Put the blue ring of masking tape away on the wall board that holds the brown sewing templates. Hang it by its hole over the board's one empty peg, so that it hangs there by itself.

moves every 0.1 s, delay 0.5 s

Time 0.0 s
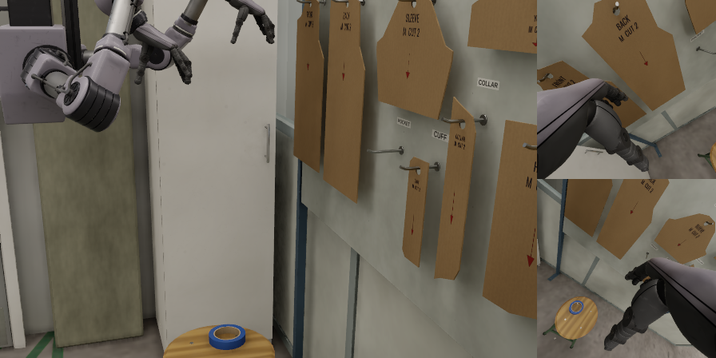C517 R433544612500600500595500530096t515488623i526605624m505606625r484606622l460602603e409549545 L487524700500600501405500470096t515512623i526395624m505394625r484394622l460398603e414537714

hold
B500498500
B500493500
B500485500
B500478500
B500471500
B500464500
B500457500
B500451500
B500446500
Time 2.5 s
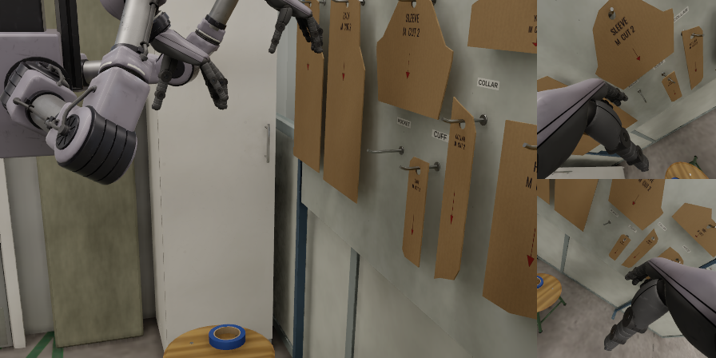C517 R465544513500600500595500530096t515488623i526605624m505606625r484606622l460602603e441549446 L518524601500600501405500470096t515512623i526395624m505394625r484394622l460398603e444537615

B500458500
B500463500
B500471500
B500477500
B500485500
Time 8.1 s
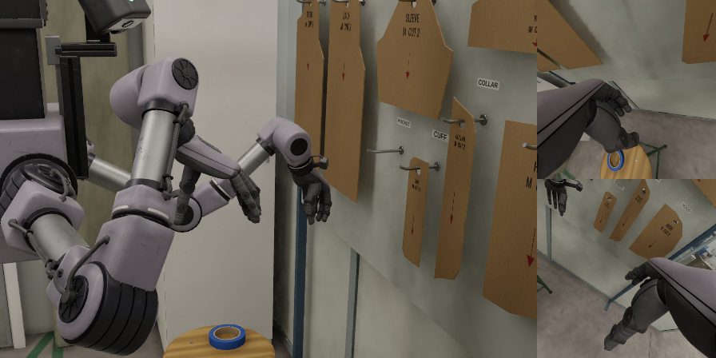C517 R479580469500600500595500530096t515488623i526605624m505606625r484606622l460602603e454585401 L530633599499598481450483415044t515482624i523424625m505423625r486422622l465422609e446623587

L479544524501488501500
L477543524501488501500
L476543523502488502500
L475542523502489502500
L473542523502489502500
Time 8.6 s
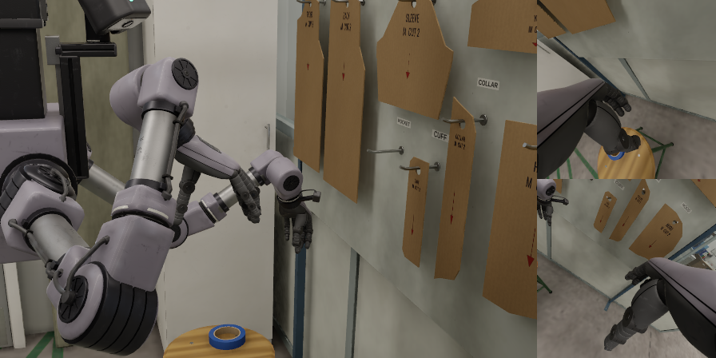C517 R479580469500600500595500530096t515488623i526605624m505606625r484606622l460602603e454585401 L520658612500598481471482406046t515484624i523423625m505422625r486422622l465422609e435636592

L472540522503489501500
L470540522503489501500
L469539521503490501500
L468538521503490501500
L467537522504490502500
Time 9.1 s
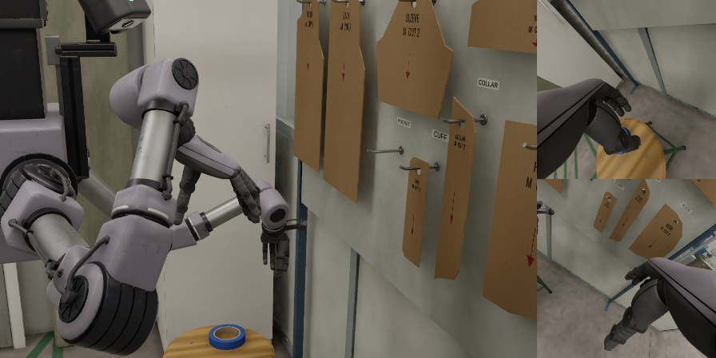C517 R479580469500600500595500530096t515488623i526605624m505606625r484606622l460602603e454585401 L507681625501599484492484402046t515484624i523423625m505422625r486422622l465422609e423645597

L465536521504490502500
L464535521504490501500
L464533520504491501500
L465530519504492501500
L470525516504493501500
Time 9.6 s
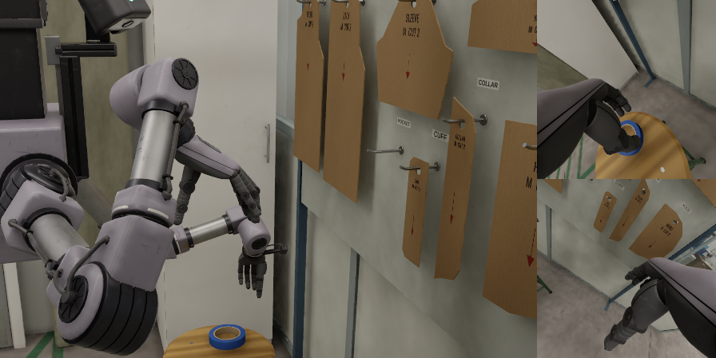C517 R479580469500600500595500530096t515488623i526605624m505606625r484606622l460602603e454585401 L490703637501600490512490401046t515484624i523423625m505422625r486422622l465422609e410652602

L477518512503495501500
L485512508502497500500
L493505503
hold
L501500500
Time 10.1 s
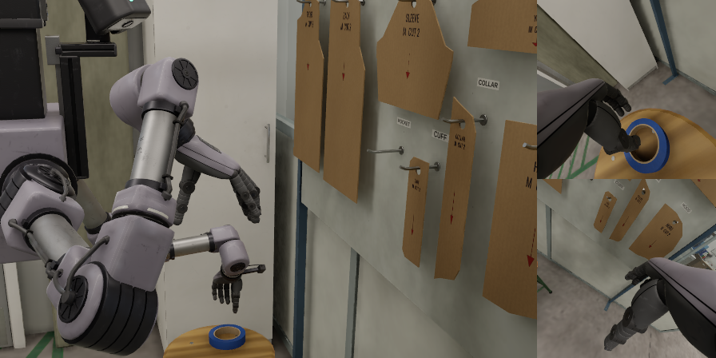C517 R479580469500600500595500530096t515488623i526605624m505606625r484606622l460602603e454585401 L471719648500600498528498404046t515484624i523423625m505422625r486422622l465422609e398656606

hold
hold
L499508503
L499516505501499500500
L499523506
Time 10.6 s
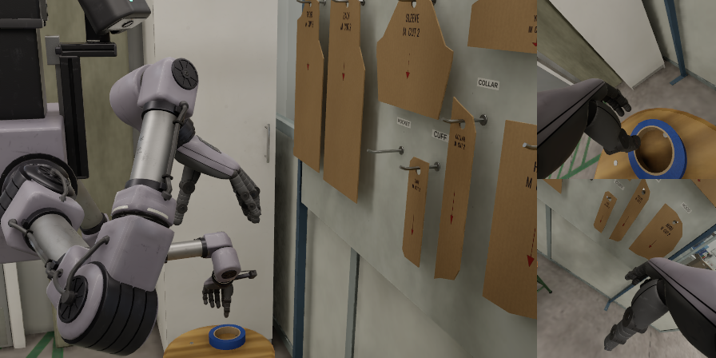C517 R479580469500600500595500530096t515488623i526605624m505606625r484606622l460602603e454585401 L467723650500600499531499405046t515484624i523423625m505422625r486422622l465422609e396656607

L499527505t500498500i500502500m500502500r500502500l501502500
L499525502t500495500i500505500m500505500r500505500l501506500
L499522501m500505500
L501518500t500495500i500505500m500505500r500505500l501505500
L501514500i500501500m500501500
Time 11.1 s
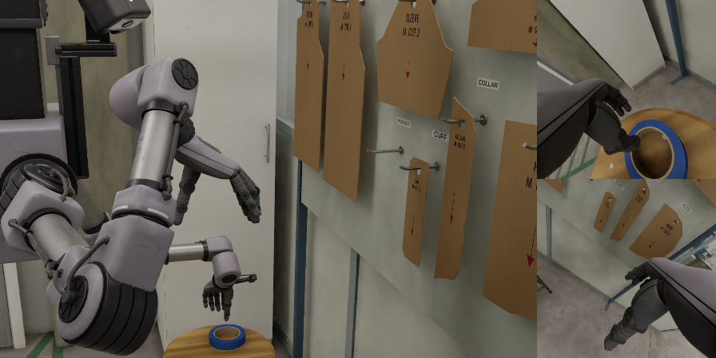C517 R479580469500600500595500530096t515488623i526605624m505606625r484606622l460602603e454585401 L467729652500600500531500405046t515484624i523423625m505422625r486422622l465422609e398655607

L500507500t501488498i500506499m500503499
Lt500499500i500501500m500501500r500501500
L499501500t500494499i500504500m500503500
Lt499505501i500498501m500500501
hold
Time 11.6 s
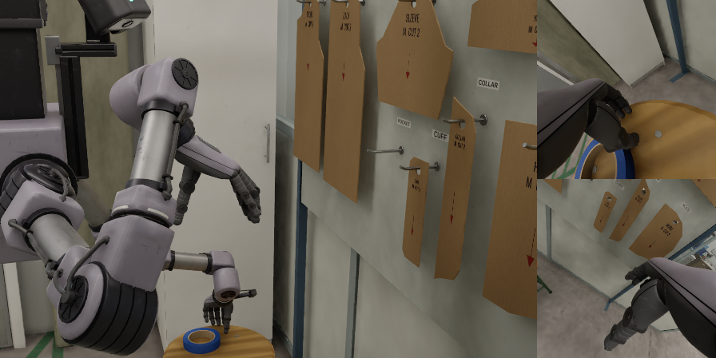C517 R479580469500600500595500530096t515488623i526605624m505606625r484606622l460602603e454585401 L467740653500600500531500405034t515478624i523429625m505428625r487428622l467428609e404653607

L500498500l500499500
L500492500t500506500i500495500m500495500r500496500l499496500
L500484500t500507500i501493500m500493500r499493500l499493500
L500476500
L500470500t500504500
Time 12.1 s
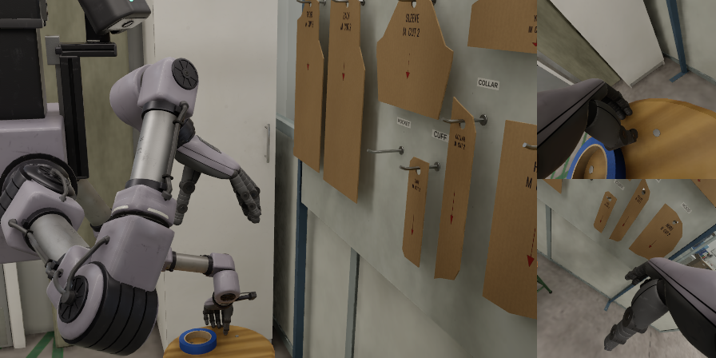C517 R479580469500600500595500530096t515488623i526605624m505606625r484606622l460602603e454585401 L466741653500600500531500405030t515475624i522430626m505430626r487429622l467429609e404653607

L500472500500500501500
L500477500
L500487500
hold
hold
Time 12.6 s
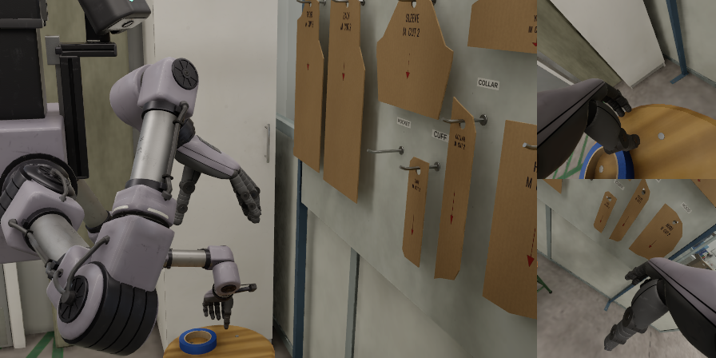C517 R479580469500600500595500530096t515488623i526605624m505606625r484606622l460602603e454585401 L466731653500600501531500405045t515483624i523423626m505423626r486422622l465422609e399655607

L500500500
L499500500
L492500498
L483500496
L473501492
L466502490
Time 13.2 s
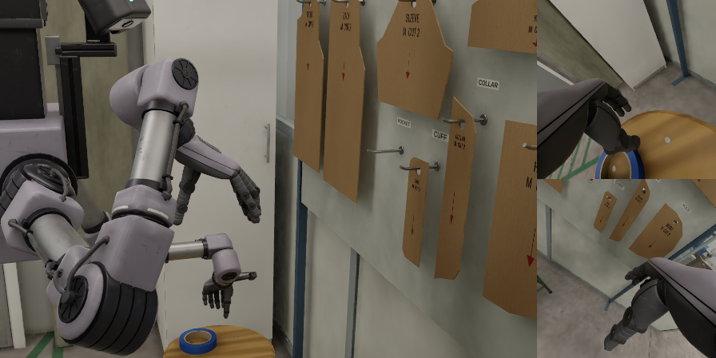C517 R479580469500600500595500530096t515488623i526605624m505606625r484606622l460602603e454585401 L466725653500600500531501405046t515484624i523423626m505423626r486422622l465422609e397656608

L463506489
L466511491499501499500
L476519493
L488525497500500500500t500497500i500503500m500503500r500502500l500502500
L497524498t500494500i499506500m500506500r500505500l501505500
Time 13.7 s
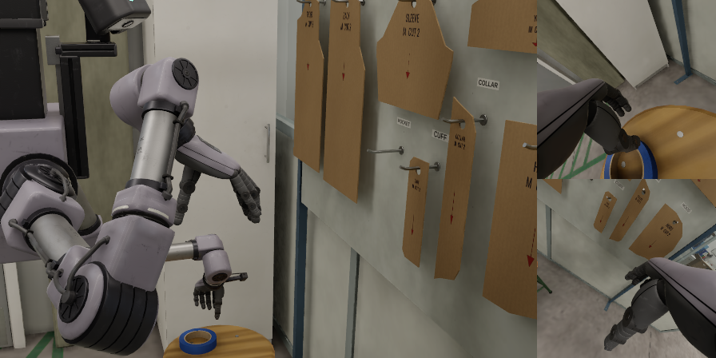C517 R479580469500600500595500530096t515488623i526605624m505606625r484606622l460602603e454585401 L456725650500600501531501405046t515484624i523423626m505423626r486422622l465422609e384659607

L500520499t500494500l501505500
L500517500t500499500i500502500m500501500r500505500l501505500
L500514500t501492499i500505499m500503499
L500507500t500499500i500501500m500501500r500501500l500501500
L500502500t500496499i500503499m500502499r500501500
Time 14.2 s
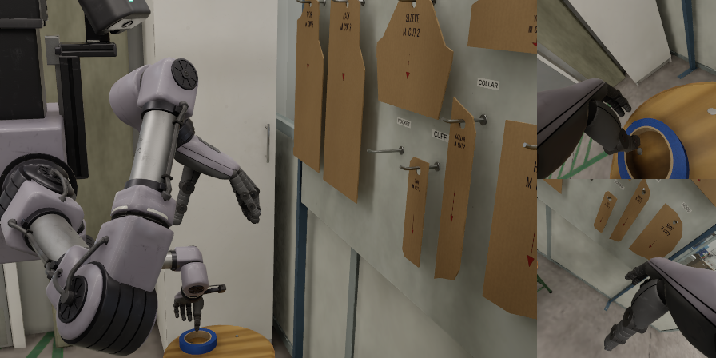C517 R479580469500600500595500530096t515488623i526605624m505606625r484606622l460602603e454585401 L445735646500600500531500405041t515481624i523426626m505426626r487424622l466424609e376660605

Lt500502500i500499500
hold
Lt500501501i500500501m500501501r500502500l500502500
Lt500497500i500504500m500504500r500505500l501505500
Lt500496500i500505500m500504500r500505500
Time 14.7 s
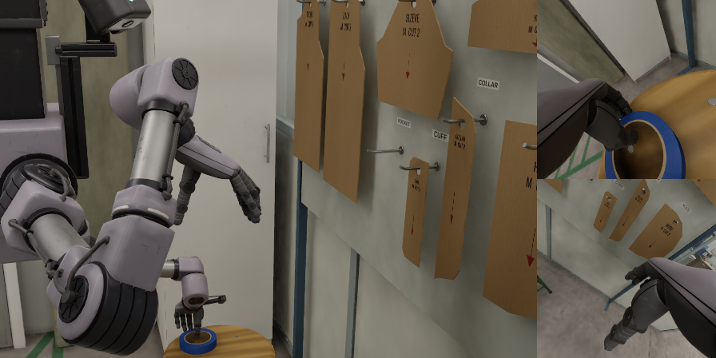C517 R479580469500600500595500530096t515488623i526605624m505606625r484606622l460602603e454585401 L445741646500600500531500405029t515475624i522431625m505430625r487429622l467428609e378660604

Lt500495500i499506500m500505500r500505500l501505500
Lt500496500i500505500m500504500r500505500l501505500
Lt500496500i499505500m500504500r500505500l501505500
Lt500496500i499506500m500505500r500505500l501505500
Lt500496500i499506500m500505500r500505500l501505500
Lt500496500i499506500m500505500r500505500l501505500
Lt500499500i500502499m500501500r501506500l501505500
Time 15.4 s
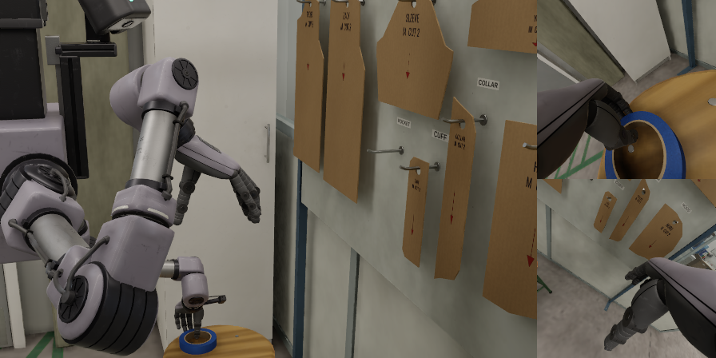C517 R479580469500600500595500530096t515488623i526605624m505606625r484606622l460602603e454585401 L445741646500600500531500405022t515472624i522436626m505435625r488435622l468434609e378660604

Lt501488496i499506497m500502498l501504500
Lt502478492i499511495m500504498
Lt503471488i499515494m500507497
Lt503474489i499516494r500505498
Lt503474489i499517493m500508496l500501500
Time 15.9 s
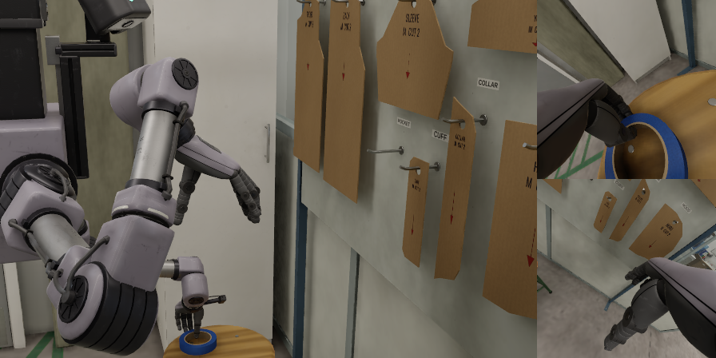C517 R479580469500600500595500530096t515488623i526605624m505606625r484606622l460602603e454585401 L445741646500600500531500405013t515469625i521442626m505441626r488443622l470442609e378660604

hold
hold
L500491500
L501481500
L504470500500500499500
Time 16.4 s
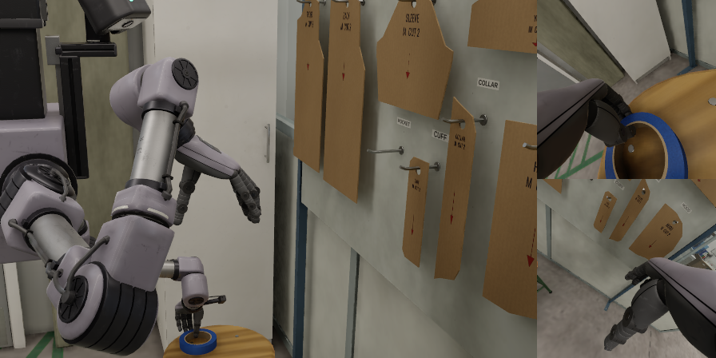C517 R479580469500600500595500530096t515488623i526605624m505606625r484606622l460602603e454585401 L445741646500600500531500405010t515466624i521442626m505441625r489446622l470445609e378660604

L510462499501499496500
L521459497502499492500
L531461495502499488500
L538462493502498486500
L538463493503498485500
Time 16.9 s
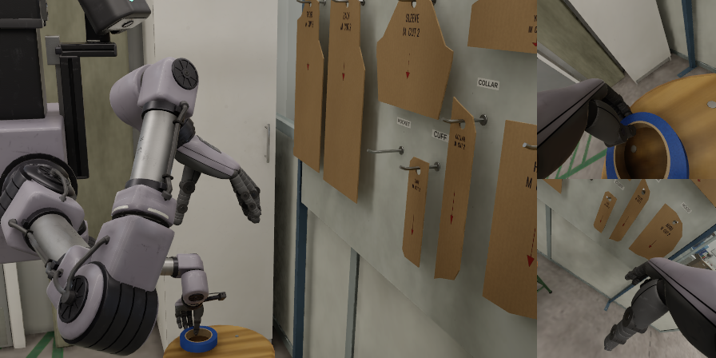C517 R479580469500600500595500530096t515488623i526605624m505606625r484606622l460602603e454585401 L445735646501600500531500405010t515466624i521442625m505441625r489447622l470446609e375660605

L537463493503498485500
L535463493503498485500
L536461493503498485500
L536460493503498485500
L534462493502498486500
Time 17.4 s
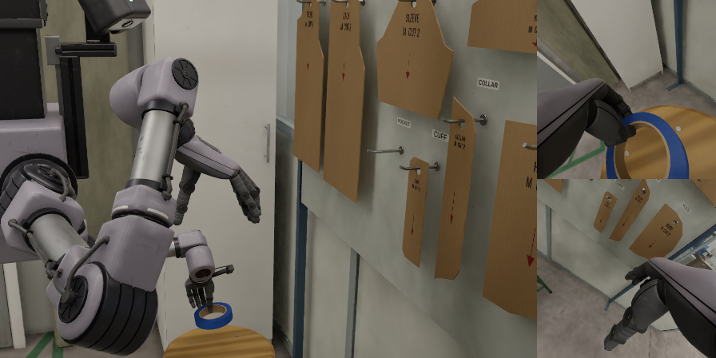C517 R479580469500600500595500530096t515488623i526605624m505606625r484606622l460602603e454585401 L460714644520598504533498406010t515466624i521442625m505441625r489447622l470446609e378660604

L534461493502499486500
L533460493503499486500t504474489m500507497
L533459493503498485500
L532460493502498486500
L532458493502498485500
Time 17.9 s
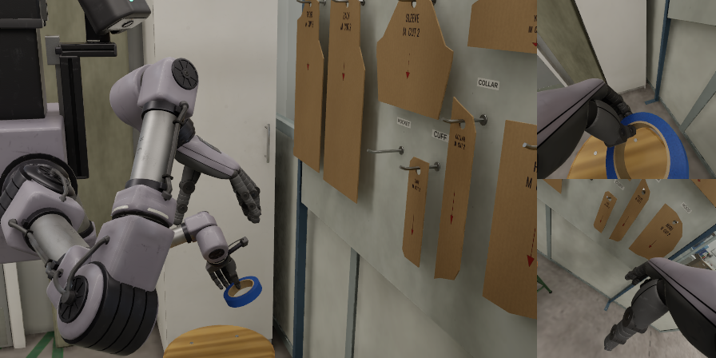C517 R479580469500600500595500530096t515488623i526605624m505606625r484606622l460602603e454585401 L481693641546588511535493407010t515466624i521442625m505441625r489447622l470446609e388660599

L532458493503498485500
L531458492503499486500
L530458492502499486500
L530457492502498486500
L530457492502498486500
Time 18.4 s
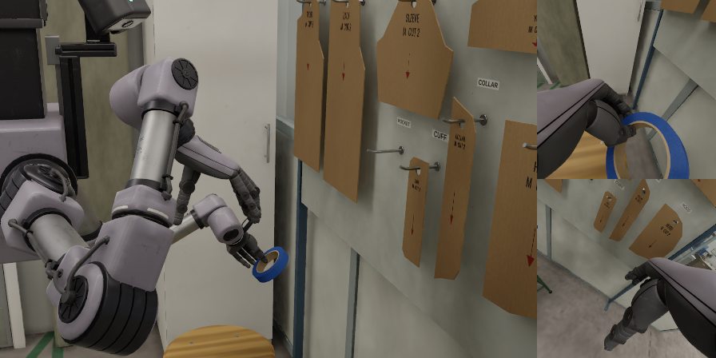C517 R479580469500600500595500530096t515488623i526605624m505606625r484606622l460602603e454585401 L500670637567573517536488407010t515466624i521442625m505441625r489447622l470446609e400658594

L529457492502498486500
L528456493502498485500
L527457492502499486500
L527456492502499486500
L526456492502498486500
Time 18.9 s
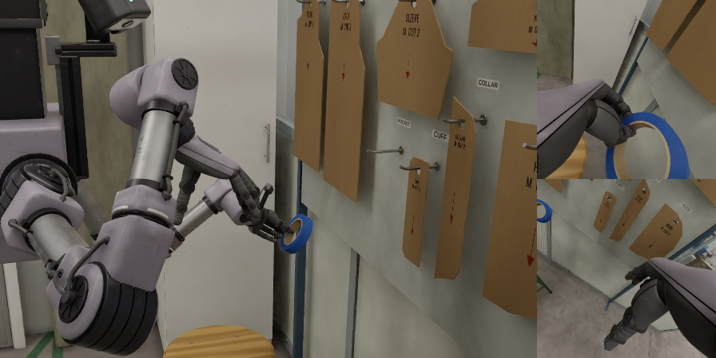C517 R479580469500600500595500530096t515488623i526605624m505606625r484606622l460602603e454585401 L517646633583552522535483408010t515466624i521442625m505441625r489447622l470446609e414653587

L526456492502498486500
L526455492502499486500
L523458493502499487500
L520461493502499488500
L515471494501499491500
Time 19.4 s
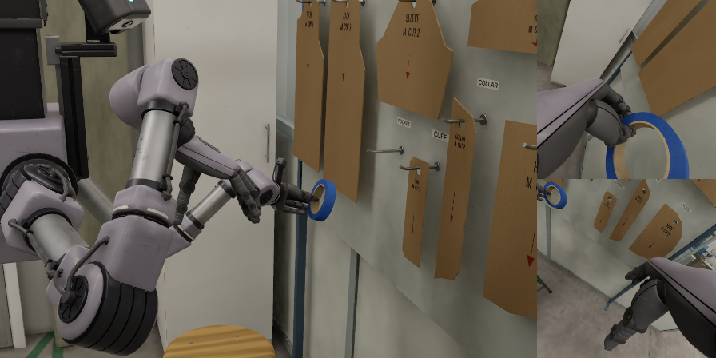C517 R479580469500600500595500530096t515488623i526605624m505606625r484606622l460602603e454585401 L533621629592528526533478408010t515466624i521442625m505441625r489447622l470446609e428644581

L510480496501499494500
L505490498
L502498500500500499500
L500500500
hold
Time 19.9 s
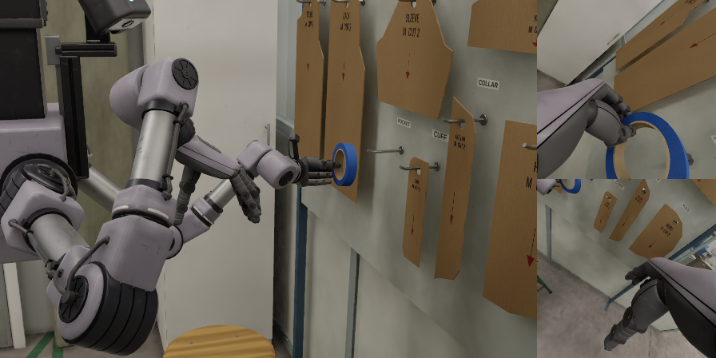C517 R479580469500600500595500530096t515488623i526605624m505606625r484606622l460602603e454585401 L546598625596504529529474408010t515466624i521442625m505441625r489447622l470446609e439633578

L501501500
L507503504
L514505508
L523506510
L529506511500499500500
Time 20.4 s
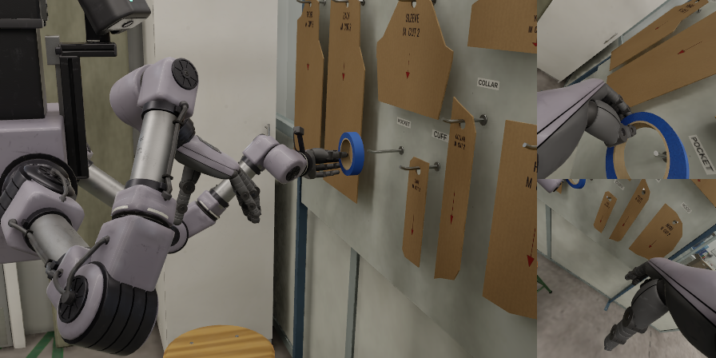C517 R479580469500600500595500530096t515488623i526605624m505606625r484606622l460602603e454585401 L548594624595500530529473408010t515466624i521442625m505441625r489447622l470446609e440631578

L530505510
L529504508
L525505506
L520505505
L514507504
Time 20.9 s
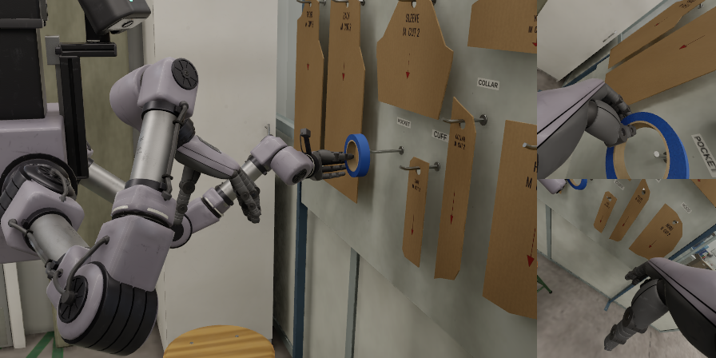C517 R479580469500600500595500530096t515488623i526605624m505606625r484606622l460602603e454585401 L555597628595500530529473408010t515466624i521442625m505441625r489447622l470446609e445625583

L510509502
L506510501
L503508500
L501505500
hold
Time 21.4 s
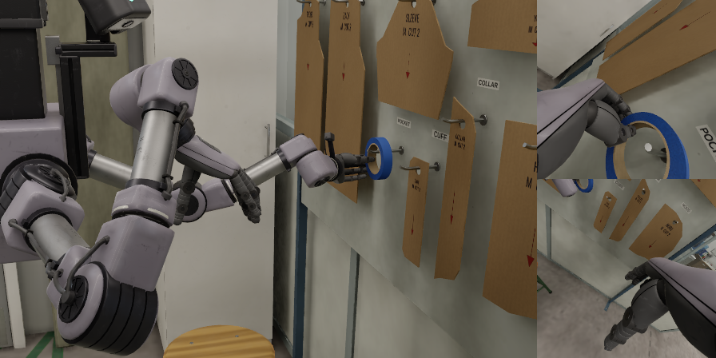C517 R479580469500600500595500530096t515488623i526605624m505606625r484606622l460602603e454585401 L569599632595500531530473408010t515466624i521442625m505441625r489447622l470446609e452611587

L500501500
hold
hold
hold
Lt502486496i499509497m500503499r500501499
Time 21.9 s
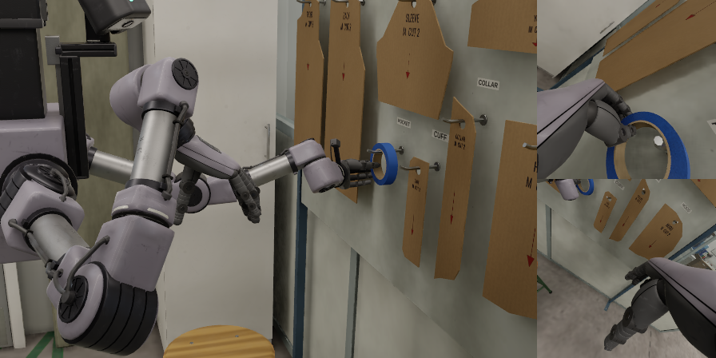C517 R479580469500600500595500530096t515488623i526605624m505606625r484606622l460602603e454585401 L571603632595500531530473408010t516466624i521442626m505441625r489448621l470446609e453608587

Lt499500500i500501500m500501500r500500501
Lt500501500i500499500m500499500r500499500l500499500
Lr500499500
Lt500500499i500499500m500499500r500498499l500498500
Li500499500m500498500r500498500l500498500
Lt500504500i500495500m500495500r500495500l499495500
Lt500508500i501490499m500491500r499490500l498489500
Ll498490500
